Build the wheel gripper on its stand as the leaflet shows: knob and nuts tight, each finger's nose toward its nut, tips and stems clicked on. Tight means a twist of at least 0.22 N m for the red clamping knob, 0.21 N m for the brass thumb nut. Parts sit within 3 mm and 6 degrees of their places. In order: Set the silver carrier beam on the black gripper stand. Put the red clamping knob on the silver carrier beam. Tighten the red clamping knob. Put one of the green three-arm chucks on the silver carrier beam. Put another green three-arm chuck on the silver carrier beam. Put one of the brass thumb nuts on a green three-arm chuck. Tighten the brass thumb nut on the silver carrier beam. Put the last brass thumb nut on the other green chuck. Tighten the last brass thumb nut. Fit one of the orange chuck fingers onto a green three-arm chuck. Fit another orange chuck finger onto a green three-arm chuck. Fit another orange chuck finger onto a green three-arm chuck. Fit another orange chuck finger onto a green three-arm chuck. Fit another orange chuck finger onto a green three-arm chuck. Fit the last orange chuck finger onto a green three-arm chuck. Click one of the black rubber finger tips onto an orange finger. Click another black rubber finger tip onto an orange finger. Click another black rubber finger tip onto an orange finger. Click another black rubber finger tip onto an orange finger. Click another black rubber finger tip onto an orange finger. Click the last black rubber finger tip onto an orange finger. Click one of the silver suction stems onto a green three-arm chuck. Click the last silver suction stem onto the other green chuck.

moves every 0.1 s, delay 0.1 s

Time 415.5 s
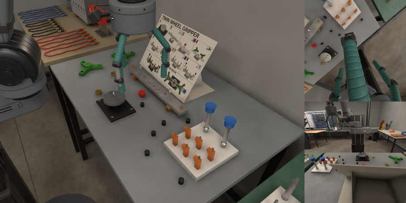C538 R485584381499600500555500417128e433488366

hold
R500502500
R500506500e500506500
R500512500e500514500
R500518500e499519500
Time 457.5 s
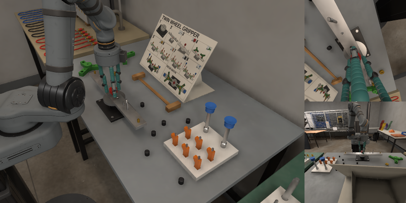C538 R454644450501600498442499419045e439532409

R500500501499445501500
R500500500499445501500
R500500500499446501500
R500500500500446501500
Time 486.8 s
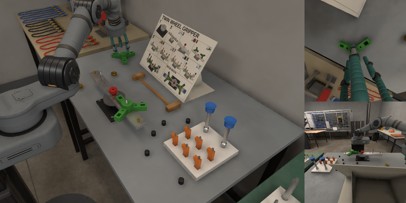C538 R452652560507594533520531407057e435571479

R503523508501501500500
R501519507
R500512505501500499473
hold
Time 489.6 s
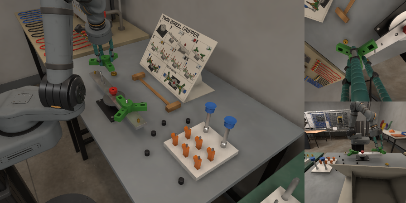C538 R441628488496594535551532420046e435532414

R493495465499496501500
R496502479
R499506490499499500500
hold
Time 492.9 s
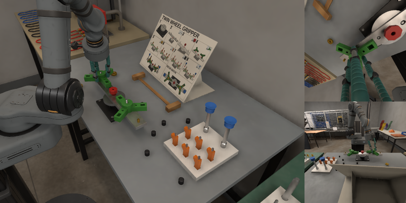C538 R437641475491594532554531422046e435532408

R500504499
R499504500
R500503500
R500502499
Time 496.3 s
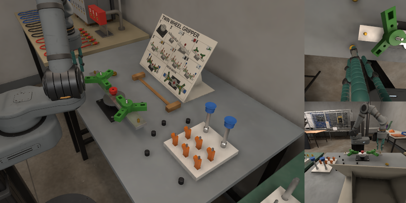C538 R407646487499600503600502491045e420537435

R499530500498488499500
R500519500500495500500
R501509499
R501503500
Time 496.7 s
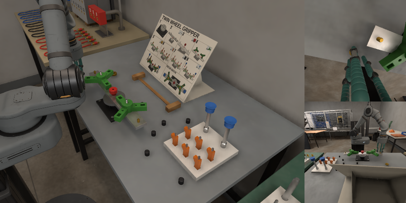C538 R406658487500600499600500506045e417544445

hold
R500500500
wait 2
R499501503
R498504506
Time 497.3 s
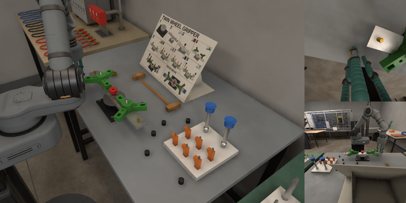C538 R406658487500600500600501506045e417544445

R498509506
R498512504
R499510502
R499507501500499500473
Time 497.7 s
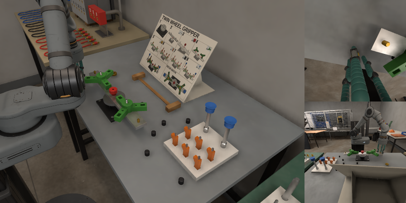C538 R405662489500600500600500506045e416547448

hold
R500501500
hold
hold
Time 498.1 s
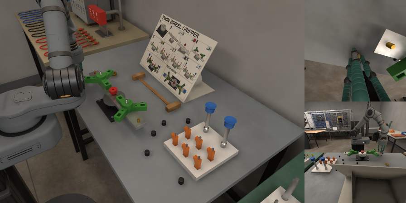C538 R405664489500600500600500507031e416548449

hold
R500499500
R500494500
R500487500
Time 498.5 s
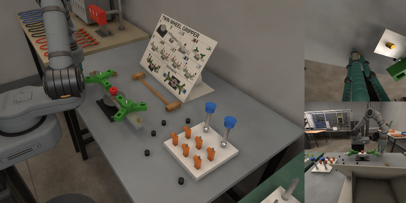C538 R405664489500600500600500507030e416548449

R501474499500497500500
R503462498500492499500
R507451493500484499500
R512445488500478500500
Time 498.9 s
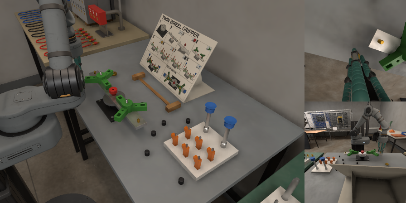C538 R406653489500600500599500513030e418542444

R520445481499474500500
R528450474499473499500
R535462467499473499500
R541473460498473499500
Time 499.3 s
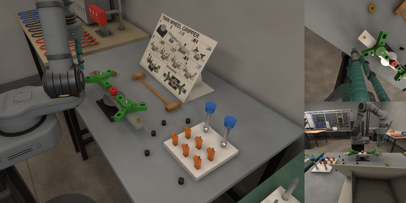C538 R414629481499600501588500548030e424532427

R545485456498473499500
R546494455499473499500
R547500455499473499500
R547503455499473499500
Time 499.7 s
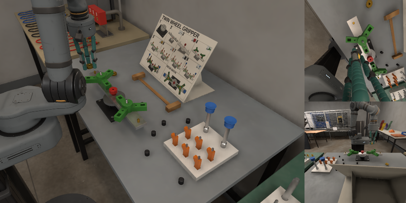C538 R432622463500600501561499579030e431529406

R547505455499473499500
R547505455499473499500
R547506455499474499500
R546508456499475498500
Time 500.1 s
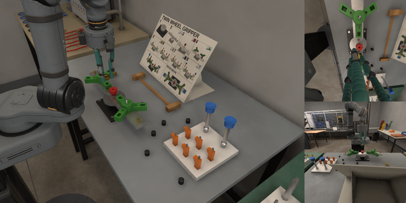C538 R452623443499600501525499597030e433528391

R539510462499480498500
R531511471499487499500
R519512482499494499500
R509511492
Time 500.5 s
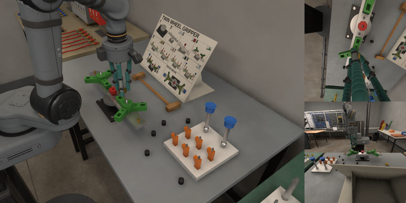C538 R469627427499600501495499600030e436529385

R503506497
hold
hold
hold
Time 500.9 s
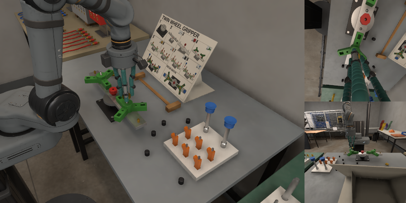C538 R471630425500600500494500600030e437529385

hold
R500500501500500501500
R500501502501500503500
R500502502502500503500
R500504500
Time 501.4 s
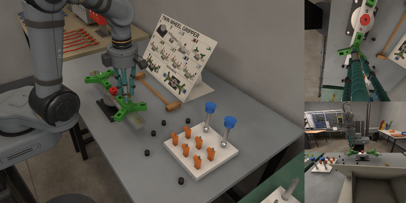C538 R471631425498600500494499600030e438529386

R500505499
R500505500
R500505501
R500506500
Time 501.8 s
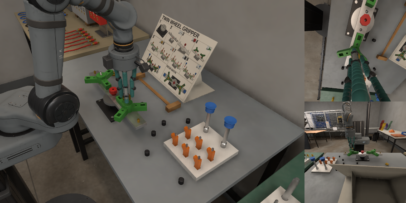C538 R471633425497600502494498600030e439529387

R500506500
R500504500
R501502501
hold
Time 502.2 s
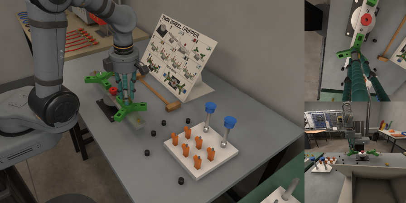C538 R471635425497600502494498600030e440530387

hold
R501501501500522501500
R501501501499544501500
R501501501498552501500
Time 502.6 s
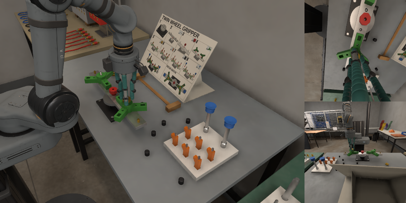C538 R471635425497600502507499600030e440529387

R501501501498553502500e502501500
R501501501499553502500
R501501501499553501500
R501501501499554502500
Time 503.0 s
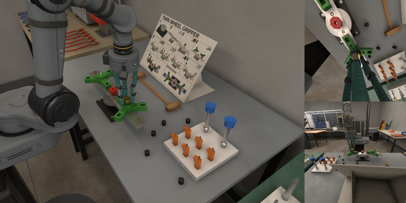C538 R471635425497600501576501565030e440530388

R501501501499554502500
R501501501499553502500
R501501501499553502500
R501501501498553502500
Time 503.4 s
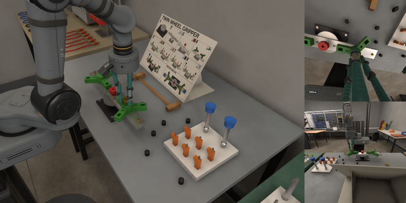C538 R471635425497600502600503491030e439529388

R501501501498553502500
R501501501499554501500
R501501501499554501500
R501501501499553502500
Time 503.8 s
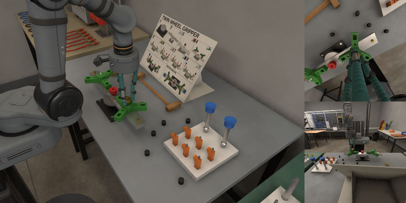C538 R471635425497600501563503422030e438529390

R501501501499553502500e501500502
R501501501499553501500
R501501501499553501500
R501501501498554502500
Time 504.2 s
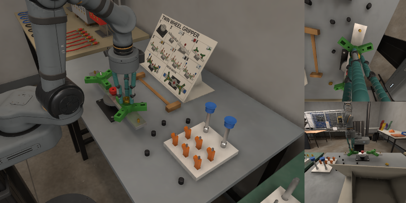C538 R471635425497600502488502401030e437528390

R501501501498554502500
R501501501499553501500
R501501500499553501500
R501501500498553502500
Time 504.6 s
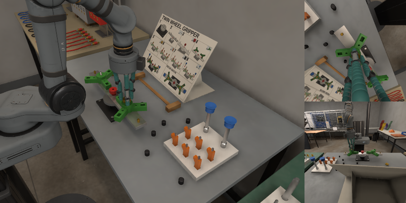C538 R471635425497600502420499440030e436528393

R501501501498553502500e500500506
R501501500498554501500
R501501500498554501500
R501501500498553501500
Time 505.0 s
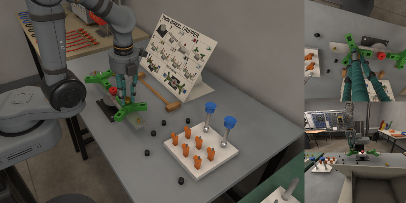C538 R471635425497600502401497515030e434528395

R501501500498549501500
R501501500499531501500
R501501500499512501514
R501501500499502501511
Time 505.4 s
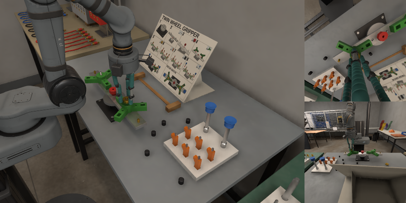C538 R471635425498600502431497573030e432528398

R501501500500495501500
R500500500501476500500
R499499500501456499500
R500500500501447499500
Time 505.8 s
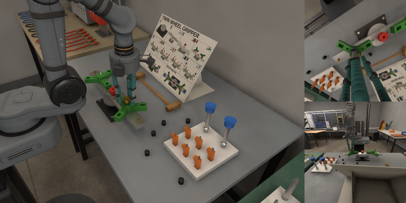C538 R472636425497600502422496563041e433528398

R500500500502446499500e508500490
R500500500502446500500
R500500499502446500500
R500500500502445499500
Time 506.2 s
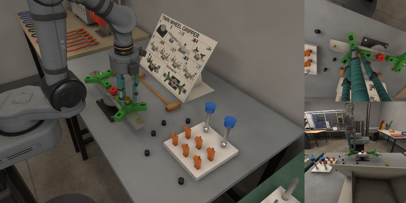C538 R471635425497600501401497486041e436528395

R500500501502445499500
R500500500502446499500
R500500500502446499500
R500500500502446499500
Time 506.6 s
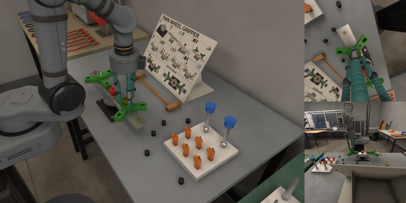C538 R471636425497600501444499417041e437528392

R500500500501446499500
R500500500501446499500
R500500500502446500500
R500500500502445500500
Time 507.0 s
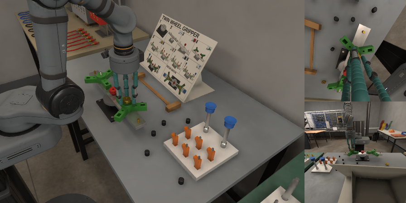C538 R471636425497600501523502403041e438528391

R500500500502445499500
R500500500501446499500
R500500500501446499500
R500500500502446499500
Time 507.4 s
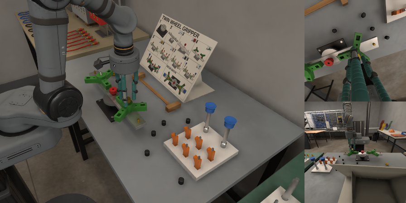C538 R471635425497600501587503451041e439529389

R500500500502445499500
R500500500501445499500
R500500501501446499500
R500500500502446499500
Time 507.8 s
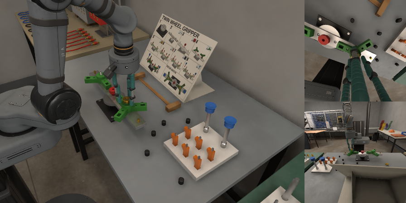C538 R471635425497600501595503532041e440529389

R500500499502446499500
R500500500501446499500
R500500501501445499500
R500500500501445499500
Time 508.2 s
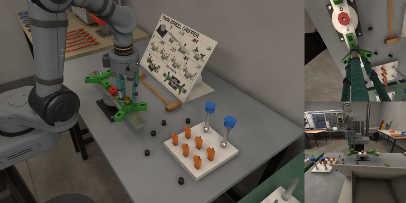C538 R471635425497600502541500591041e440529388

R500500499502449499477
R500500500501468499500
R500500500500488500500
R500500500500497500500
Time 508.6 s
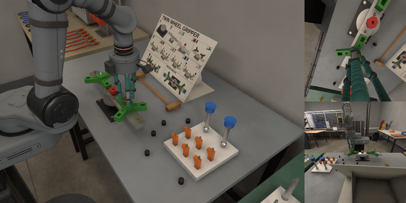C538 R471635425497600502473498596034e440530388

hold
hold
R501500501500524501500
R501500501499547501500
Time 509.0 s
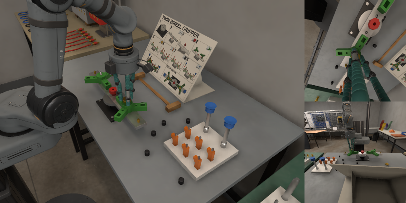C538 R471636425497600501471498596030e440530387

R501500501498555501500
R501500501498555502500e501502500
R501500501499555502500
R501500501499556502500
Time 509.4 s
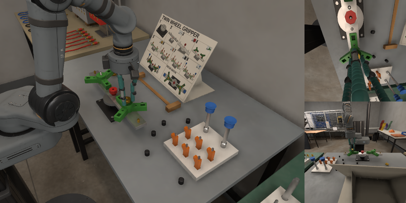C538 R471636425497600501544500590030e440530388

R501500501498556502500
R501500501498555502500
R501500501499555501500
R501500501499556501500
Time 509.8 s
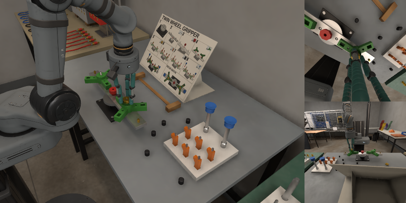C538 R471636425497600501596503528030e440529388

R501500501499556502500
R501500501499556502500
R501500501499556502500
R501500501499555501500
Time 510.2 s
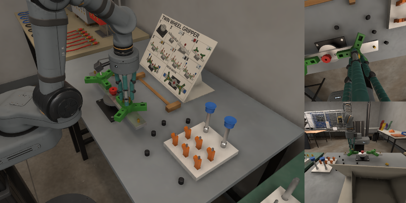C538 R471636425497600501585503447030e439529389

R501500501498555501500e501499501
R501500501498556502500
R501500501499556502500
R501500501499556501500
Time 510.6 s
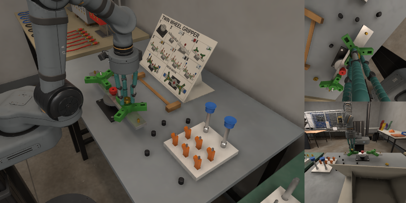C538 R471636425497600501518502402030e439529390

R501500501498555501500
R501500501498555502500
R501500501498556502500
R501500501498556501500
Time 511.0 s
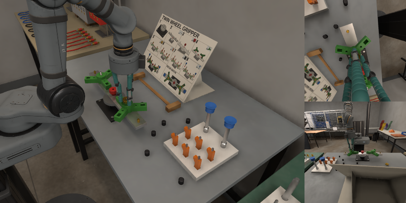C538 R471636425497600502439499420030e437528392

R501500501498556501500
R501500501499556501500
R501500501499555501500
R501500501498555502500
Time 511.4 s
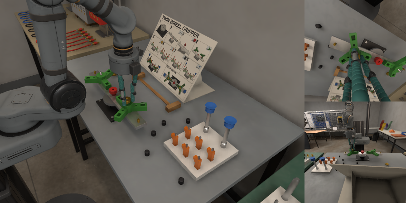C538 R471636425497600502400497492030e435528394

R501500500498556502500e499500507
R501500500498552501500
R501500500499533501500
R501500500499513501515
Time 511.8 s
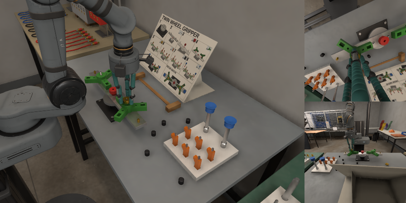C538 R471636425497600502426497567030e433528397

R501500500499502500511
R501500500500495500500
R500500501501476500500
R499500500501456500500
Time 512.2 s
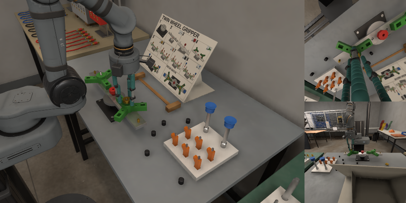C538 R472636425497600502431497572041e433528398

R500500499501447499500
R500500500502445499500
R500500500502445499500
R500500500502446499500
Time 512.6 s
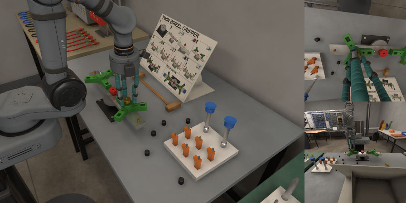C538 R471636425497600501400497507041e435528395

R500500500502446499500
R500500500501446499500
R500500500501446499500
R500500500502446500500
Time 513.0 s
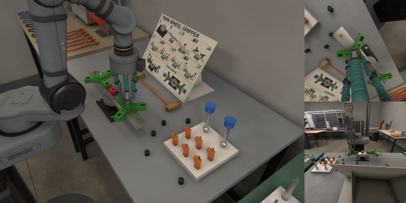C538 R471636425497600501428499431041e437528393

R500500500502446500500
R500500500502445499500
R500500500501445499500
R499500500501446499500
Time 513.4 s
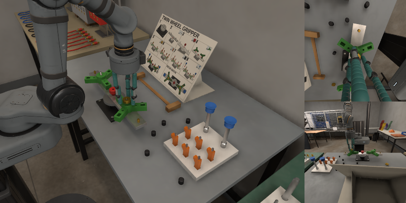C538 R472636425497600502502502400041e438528391

R500500500502446500500
R500500500502446500500
R500500500502446499500
R500500501502445499500
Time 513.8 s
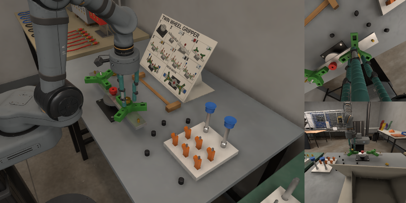C538 R471636425496600501575504434041e439529390

R500500500501445499500
R500500500501446499500
R500500500502446499500
R500500500502446499500
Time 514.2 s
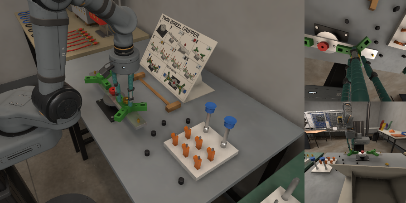C538 R471636425497600501599503511041e440529389

R500500500501446499500
R500500500501445499500
R500500500502445499500
R500500500502446499500
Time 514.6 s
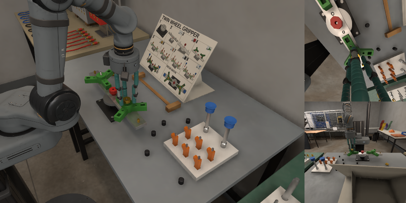C538 R471636425497600501559501581041e440529388

R500500500501446499500
R500500500501449499477
R500500500501467499500
R500500500501487500500
